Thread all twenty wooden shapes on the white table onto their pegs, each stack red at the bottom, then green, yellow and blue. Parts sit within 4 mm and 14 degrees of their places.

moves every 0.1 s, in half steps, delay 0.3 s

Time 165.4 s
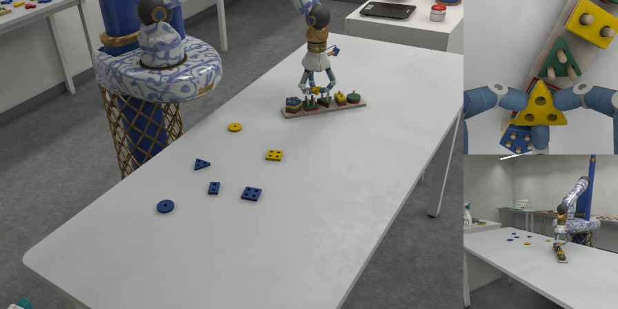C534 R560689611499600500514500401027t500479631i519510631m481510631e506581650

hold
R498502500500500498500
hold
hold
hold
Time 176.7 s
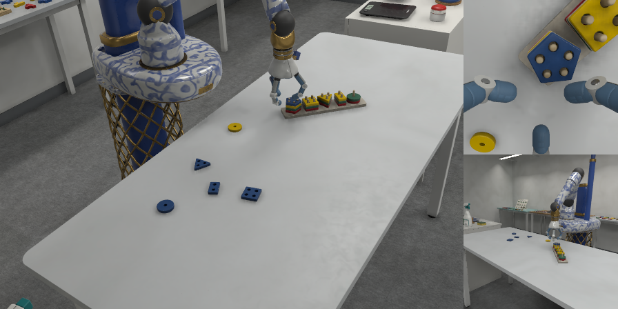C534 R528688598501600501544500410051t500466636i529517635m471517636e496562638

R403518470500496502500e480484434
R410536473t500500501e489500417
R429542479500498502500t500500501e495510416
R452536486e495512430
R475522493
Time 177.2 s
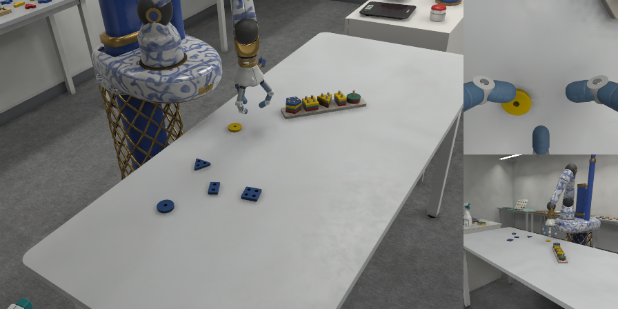C534 R502689589501600500549500413053t500466635i530517635m470518636e488554624

hold
hold
hold
R502508498
R502516498
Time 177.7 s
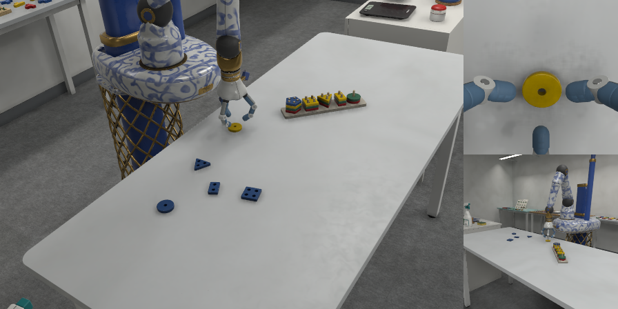C534 R490697586500600500549500413053t500466636i530517635m470518636e487556608

R502524498
R502524500
R502522500
R502520500t500502498i497498498m502498497
R500516500t500502499i497498499m502498499e498512472
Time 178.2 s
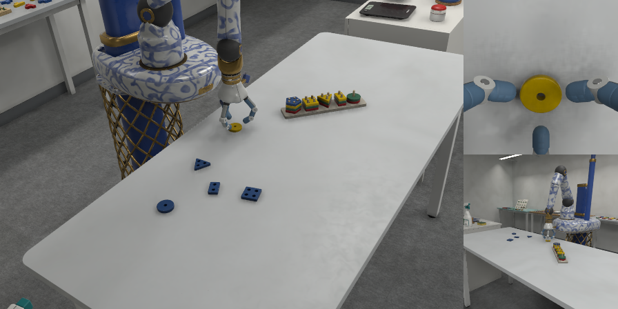C534 R491700585500600500549500413053t500466636i530517635m470518636e488559604

R498512500t500505498i494496498m506496498e502510486
Rt500501499i499500500m501500500
Rt500503499i496498497m505497497
R502504498t500506497i492495495m509495495
Rt500508496i489494494m511494494
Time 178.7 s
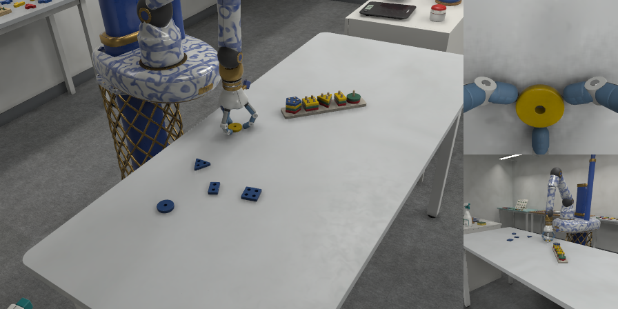C534 R491705585500600500549500413047t500468634i527516633m473516634e487562596

Ri491495496m509495495
R502496498
R502480498e497484523
R504460499500498500500e504472560
R519436504
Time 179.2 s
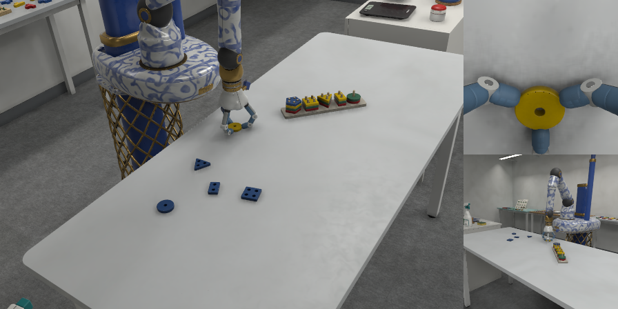C534 R491706585500600500549500413040t500471631i524513631m476514631e487562596

R537426509
R565442518
R590470523500498500500
R606490527500496500500
R610498528500494500500
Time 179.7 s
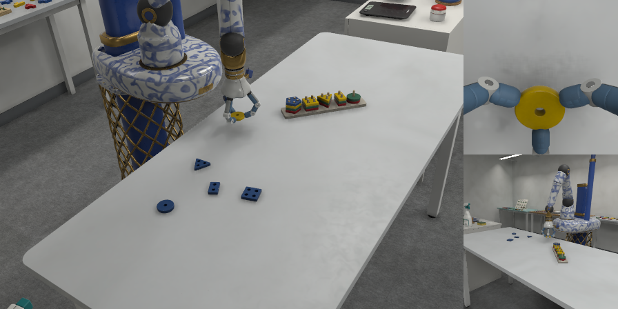C534 R495693586500600500550500414040t500471631i524513631m476514631e488555615

R612500528500494498500
R613502530500494498500e534542546
R613502530500494498500e534544542
R613500530500492498500e532546532
R612500528500492498500e531548524
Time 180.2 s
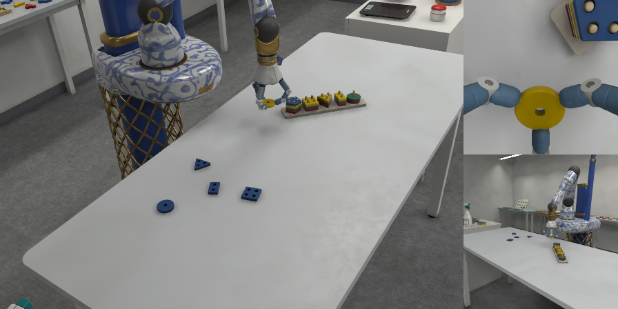C534 R521689594499600500553501416040t500471631i524513631m476514631e495561632

R610500526500492498500e532550516
R610502528502492498500e533554510
R612502528502494498500
R612502528501494496500
R612500528
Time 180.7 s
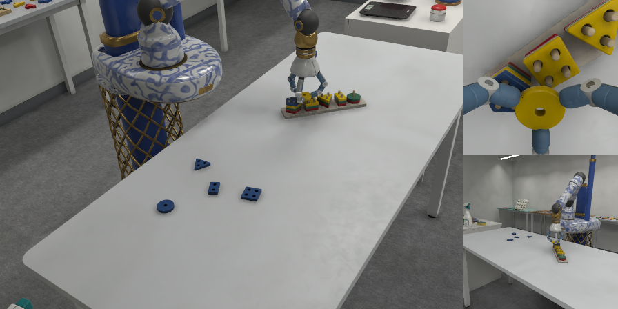C534 R551689602499600500559500419040t500471631i524513631m476514631e504574642

R608500525501496496500
R599500522
R573500517502498498500
R546502510
R525504503
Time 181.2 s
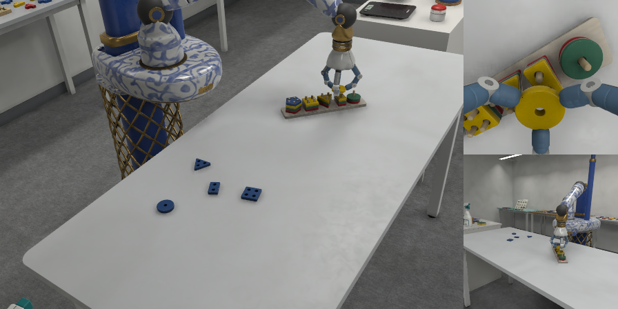C534 R579689610499600500563500422040t500471631i524513631m476514631e513592640

R510506499
hold
hold
R500500500
hold
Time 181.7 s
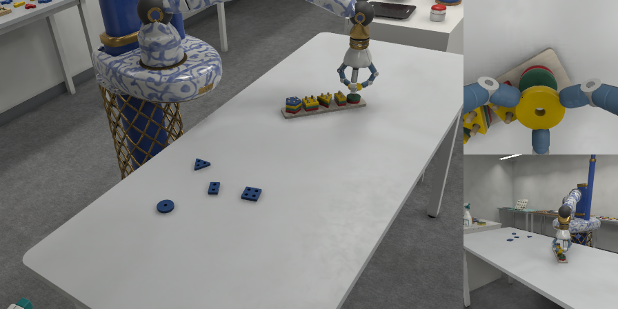C534 R591690613499600500564500423040t500471631i524513631m476514631e516603635

hold
R498502502m508494496
R496506502
R496510502
R498512502
R498512500
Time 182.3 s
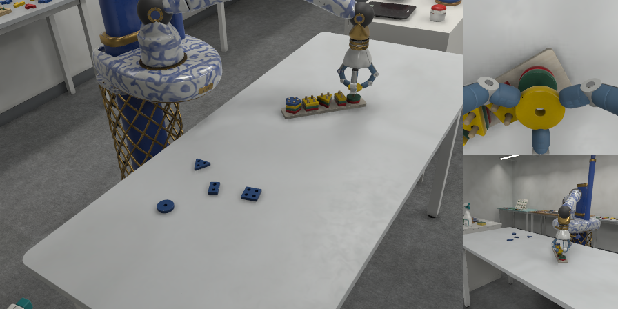C534 R591691614500600500564500423040t500471631i524513631m476514631e516603635

R500510500
R500510500
R500512500
R500512500t500503499i495497498m505497498
R500510500t500501500i499500500m501500500
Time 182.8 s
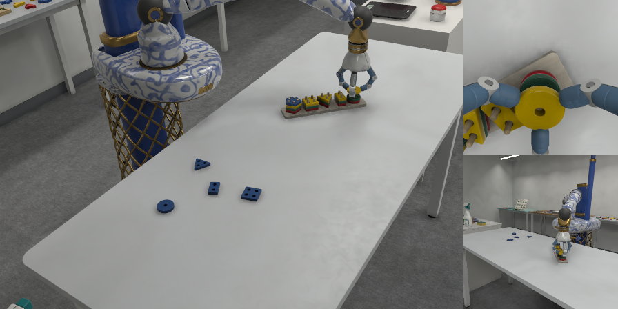C534 R590694614500600500564500423040t500471632i524513631m476513631e517604635

R500508500t500499500i501500500m499500500
R498506500t500499500i501501500m499501500
Rt500498500i502501500m499501500
R500498500t500497501i502501501m498501501
hold
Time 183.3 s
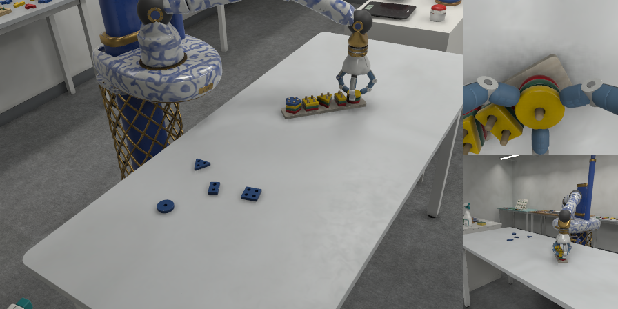C534 R590696614500600500564500423042t500470632i525514632m475514632e517606635

Ri502501501m498501501
R500494498t500500501i502501501m499501501
R500478500t500500501i502501501m499501501
R498462498t500499503i503502504m497502504
R493456495t500497505i504503506m496503506
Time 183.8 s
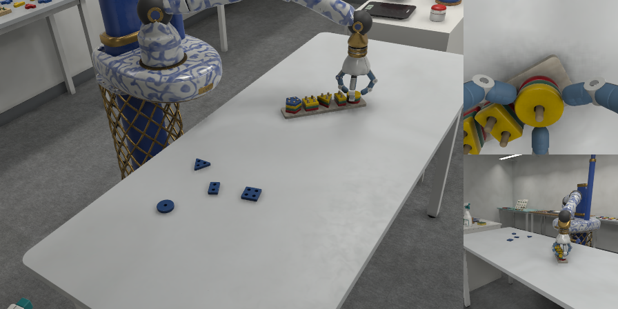C534 R590697614500600500564500423048t500466633i527515633m473515633e517606635

R486462484500504500500e495470507
R469478464500508500500e493466505
R450492442500512502500
R436498425500514502500
R429500416500516500500
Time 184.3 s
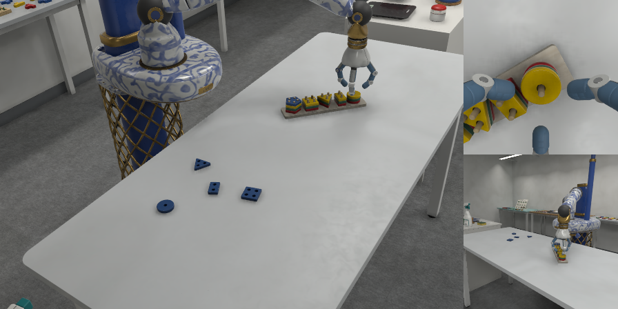C534 R589688612500600500563500422057t500464638i532519638m468519639e516600636

R427498414498518500500t500499501
R426498413498520502500e490470471
R426500413500518502500t500499500e490476469
R428500412500518500500e492480465
R426498413498518500500
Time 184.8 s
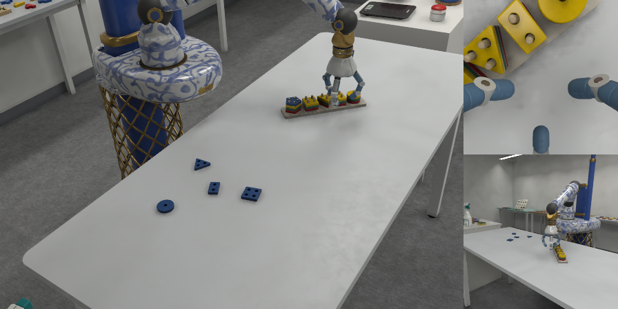C534 R575688595501600501553500416058t500464639i532519639m468519639e512588632

R429498414498518502500
R426500413500518502500
R426500413500518500500
R429500414500518500500e490498451
R429500414498518502500
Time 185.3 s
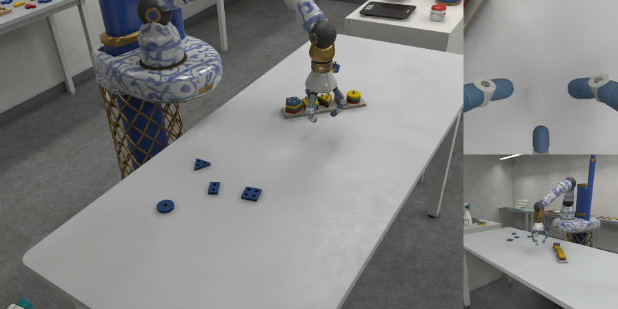C534 R556687572501600500538500408059t500462639i532519639m468519639e509582621

R428500412498518502500
R426498413500518500500
R426498413500520500500
R429500414500518500500
R429500414498518500500e481516442
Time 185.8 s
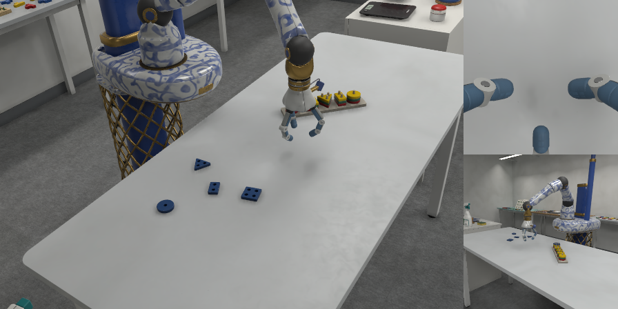C534 R535688546500600500521500402059t500462639i532519639m468519639e506581607

R427500414498518500500e481522442
R428500412500518500500
R431506414500518500500
R431522418498518500500
R441534429498514500500
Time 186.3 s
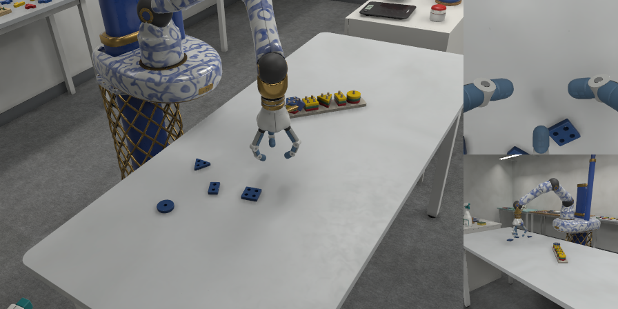C534 R518688525500600500505500400059t500462639i532519639m468519639e500584590

R457536447498510500500
R474532469498506500500
R490518487
hold
R500498500
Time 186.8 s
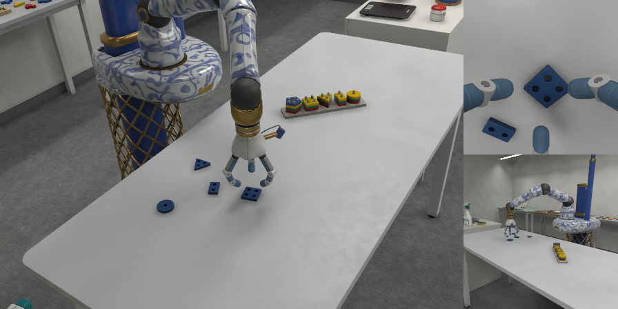C534 R501693503500600501491501400059t500462639i532519639m468519639e492594573

hold
R502502500
R504508499
R504516499
R504522499
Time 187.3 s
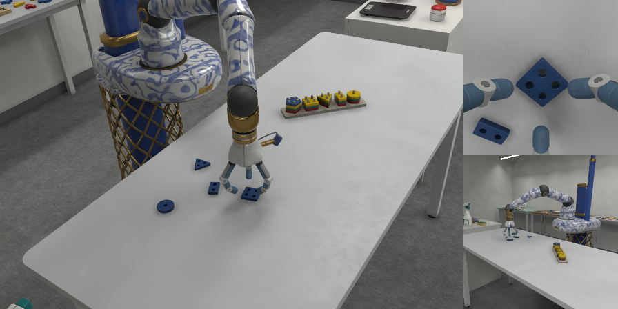C534 R499696501500600500489500401059t500462639i532519639m468519639e492596572

R502524498
R500522500e506520499
R500520500t500503497i497498495m503498495e504516498
R500522500500498500500t500505494i496497494m504497494e499514496
R500520500i496497494m504498494e500512498
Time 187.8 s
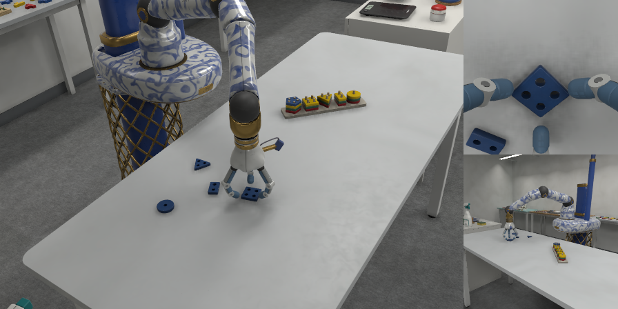C534 R500700500499600500489500401059t500462639i532519639m468519639e492599571

Rm502499497
Rt500502502i499499500m501499500
Rt500502504i495497499m505497499
Rt500506503i490495497m510494497
Rt500508501i488494495m512493495
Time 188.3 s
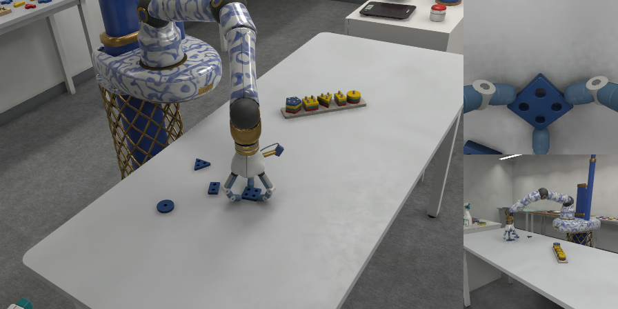C534 R500704501500600500490500401050t500466633i528516633m472517633e492602570

Rm511494496
Ri490495496
hold
R499498496
R499480496
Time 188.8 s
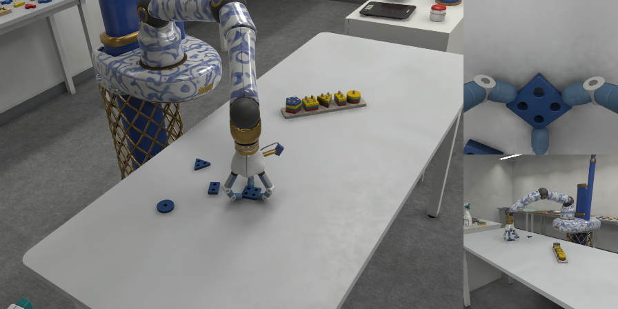C534 R500704501500600501490501400047t500467635i527515633m473515633e492602570

R503450508
R511422523498498500500t500508497
R524428545500494500500
R535454568500492500500
R543478585500488500500t500508497m510494496e533456568
